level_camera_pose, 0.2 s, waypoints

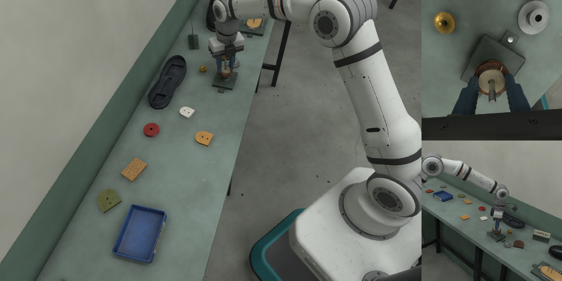R 46 670 782, 0 100 0, 94 0 33, 35. Camera 736, -1 82 57, 100 1 0
R511667446500600500594500533035

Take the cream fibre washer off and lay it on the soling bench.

R512667446500600500594500533031
